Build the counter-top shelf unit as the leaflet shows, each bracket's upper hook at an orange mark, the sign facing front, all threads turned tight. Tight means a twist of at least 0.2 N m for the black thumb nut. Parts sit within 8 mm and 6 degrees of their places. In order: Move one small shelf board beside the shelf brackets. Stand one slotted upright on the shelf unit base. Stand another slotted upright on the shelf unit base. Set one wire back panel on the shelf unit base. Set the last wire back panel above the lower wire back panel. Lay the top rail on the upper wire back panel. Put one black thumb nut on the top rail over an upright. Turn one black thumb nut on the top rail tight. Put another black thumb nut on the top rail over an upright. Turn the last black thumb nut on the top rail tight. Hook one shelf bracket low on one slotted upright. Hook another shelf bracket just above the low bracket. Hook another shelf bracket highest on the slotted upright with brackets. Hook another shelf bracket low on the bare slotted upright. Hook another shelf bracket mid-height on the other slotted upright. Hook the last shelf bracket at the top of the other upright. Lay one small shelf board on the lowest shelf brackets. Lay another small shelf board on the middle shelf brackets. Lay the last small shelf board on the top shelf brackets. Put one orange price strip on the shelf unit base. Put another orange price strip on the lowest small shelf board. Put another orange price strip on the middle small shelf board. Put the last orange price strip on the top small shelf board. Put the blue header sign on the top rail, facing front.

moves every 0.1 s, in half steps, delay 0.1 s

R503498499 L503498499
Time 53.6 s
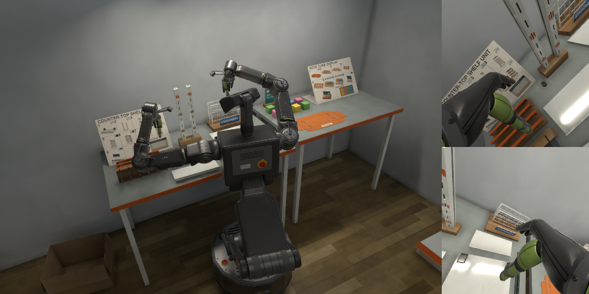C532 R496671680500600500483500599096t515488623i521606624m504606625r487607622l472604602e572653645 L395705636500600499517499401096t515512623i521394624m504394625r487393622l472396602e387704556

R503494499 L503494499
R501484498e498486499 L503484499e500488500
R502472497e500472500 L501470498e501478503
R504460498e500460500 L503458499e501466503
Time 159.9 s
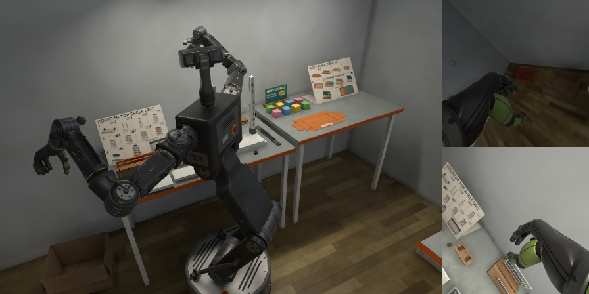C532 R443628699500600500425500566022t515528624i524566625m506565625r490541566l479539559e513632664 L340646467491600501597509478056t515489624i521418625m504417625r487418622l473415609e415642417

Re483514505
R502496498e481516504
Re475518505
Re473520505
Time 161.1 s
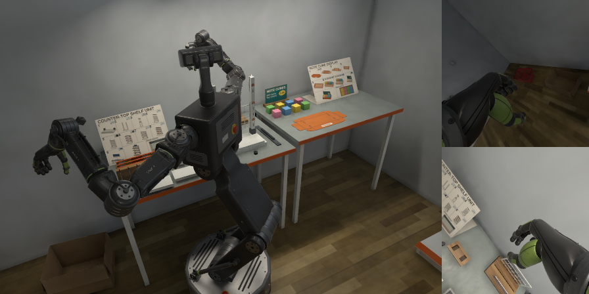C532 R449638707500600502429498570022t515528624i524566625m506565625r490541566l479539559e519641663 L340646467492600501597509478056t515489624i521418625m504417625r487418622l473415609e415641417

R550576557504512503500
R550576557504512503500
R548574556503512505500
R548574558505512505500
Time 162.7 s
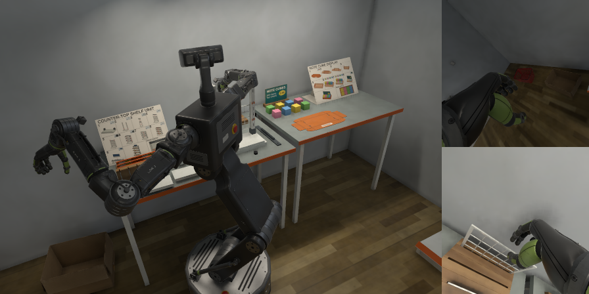C532 R488704757494599513459486590022t515528624i524566625m506565625r490541566l479539559e528646660 L341645467491600501597509478056t515489624i521418625m504417625r487418622l473415609e415641417

hold
hold
hold
hold
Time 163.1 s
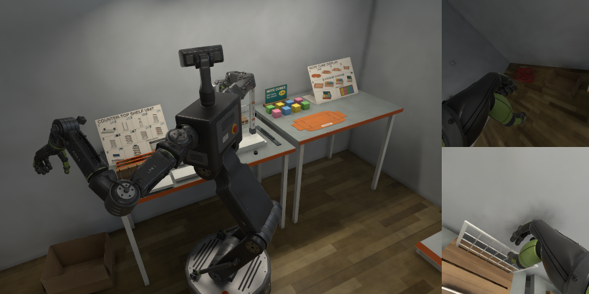C532 R489705758494599513460486591022t515528624i524566625m506565625r490541566l479539559e528646660 L341645467491600501597509478056t515489624i521418625m504417625r487418622l473415609e415641417

hold
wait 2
R498496500
hold
hold
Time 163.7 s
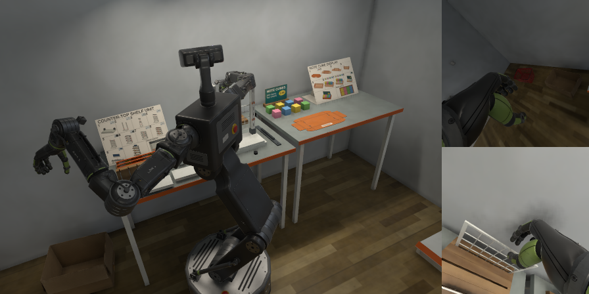C532 R489705758494599513460486591022t515528624i524566625m506565625r490541566l479539559e527646660 L341645467491600501597509478056t515489624i521418625m504417625r487418622l473415609e415641417

hold
R494510501504500503500
R489524502505500505500
R491528502
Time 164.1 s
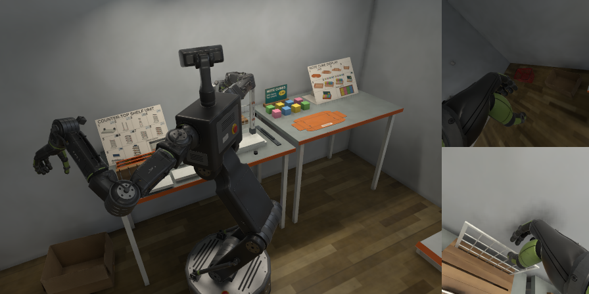C532 R487709759492599515460483590022t515528624i524566625m506565625r490541566l479539559e527648661 L341645467491600501597509478056t515489624i521418625m504417625r487418622l473415609e415641417

R495522503
R500512502
Rm500502500
Rm500503500
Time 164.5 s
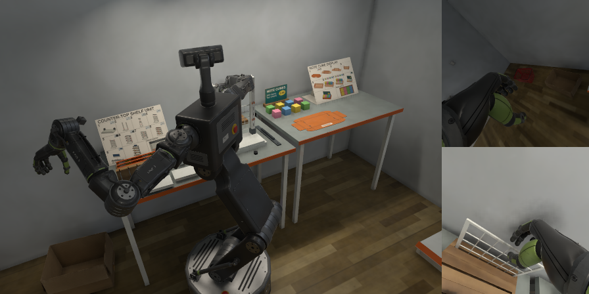C532 R487711759492598516461482590021t515528624i524566625m506563625r490541566l479539559e526649661 L341645467491600501597509478056t515489624i521418625m504417625r487418622l473415609e415641417

Rt500505500i500495500m500496500
hold
Ri500495500
Rt500504500i500495500m500496500
Rt500504500i500495500m500496500
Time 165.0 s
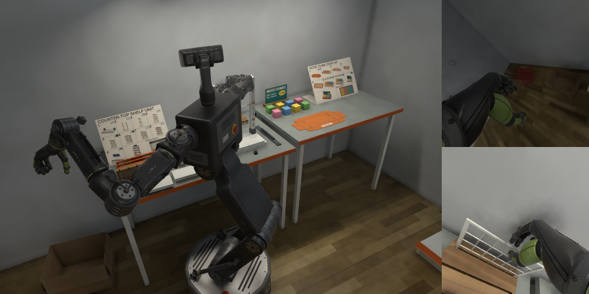C532 R487711759492598515460483590012t515533624i524561625m506560625r490541566l479539559e525650661 L341645467491600501597509478056t515489624i521418625m504417625r487418622l473415609e415641417

Rt500504500i500495500m500496500
Rt500504500i500495500m500495500
Rt500504500i500495500m500495500
Rt500504500i500495500m500495500
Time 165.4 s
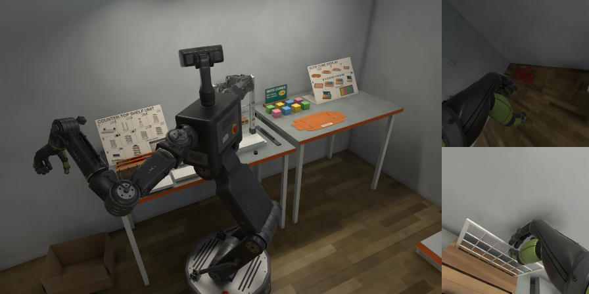C532 R487711759492598515460483590002t515537625i524554626m506554625r490541566l479539559e525649661 L341645467491600501597509478056t515489624i521418625m504417625r487418622l473415609e415641417

Rt500503499i499498499m500500499
Rt501507497i499497498m500498498r500500498l500501499
Rt501512495i498496497m499497497r500500497l500500497
Rl501500497
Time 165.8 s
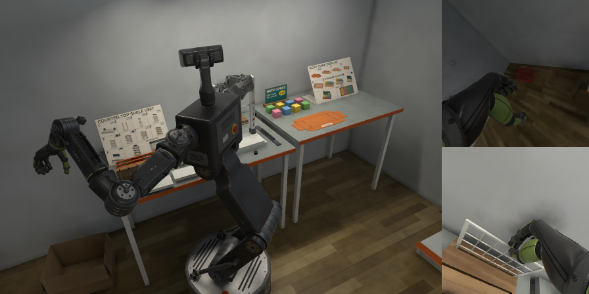C532 R487711759492599515460483590000t515538624i524553625m506554625r490541565l479539558e525650661 L341645467491600501597509478056t515489624i521418625m504417625r487418622l473415609e415641417

Ri499495498m499495498r500500497l501500497
Rt501509497i499494498m500495498r500500497l501501497
R500494498
R500490498r500500497l500500498
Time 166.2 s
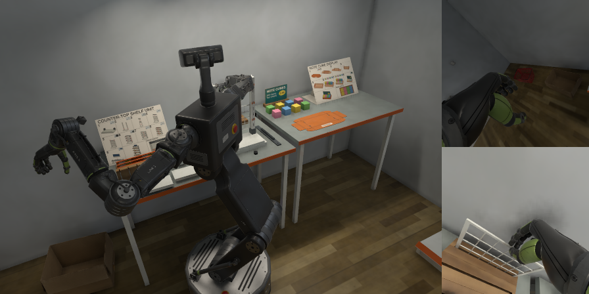C532 R487711759492599515460483590000t515539624i524554625m506554625r490541561l479540555e525649661 L341645467491600501597509478056t515489624i521418625m504417625r487418622l473415609e415641417

R500486498t501510497l500500498
R500480498
R498472498r500501497l500501498
R498464498
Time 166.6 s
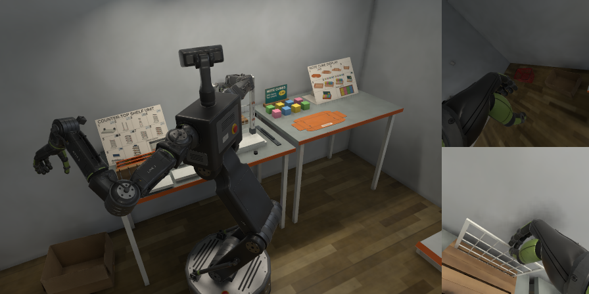C532 R487708759492599515460483590000t515539624i524553625m506553625r490541559l479540553e526648661 L341645467491600501597509478056t515489624i521418625m504417625r487418622l473415609e415641417

R500454498
R502442498
R500430498r499501499l500501499
R501418496
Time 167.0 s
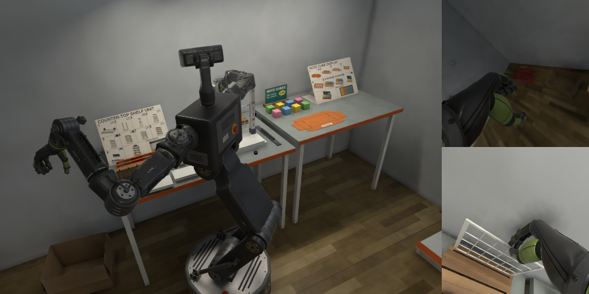C532 R487697759492599515460483590000t515538624i524553625m506554625r490542557l479541551e528645660 L341645467491600501597509478056t515489624i521418625m504417625r487418622l473415609e415641417

R503410486
R505406473498500498500
R511404453
R514408438498500498500e559464469
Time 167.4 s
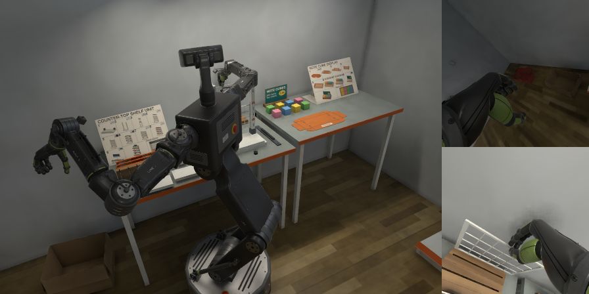C532 R488677754493599515460484590000t515538624i524553625m506553625r490542556l478542551e535638657 L341645467491600501597509478056t515489624i521418625m504417625r487418622l473415609e415641417

R518412428497498495500
R518412426
R518410428496500497500
R516412430496500497500
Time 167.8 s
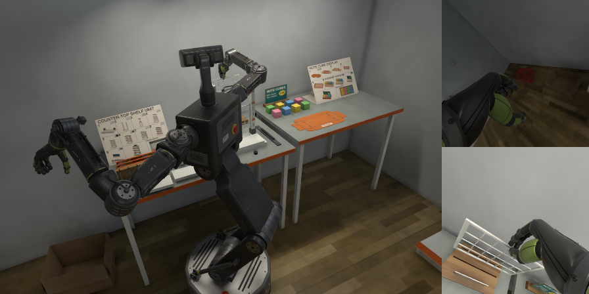C532 R492661741495599514459485590000t515538624i524553625m506554625r490542556l478542551e547631649 L341645467491600501597509478056t515489624i521418625m504417625r487418622l473415609e415641417

R514412429495498495500
R514412427
R514412427496498497500
R516412430494500497500
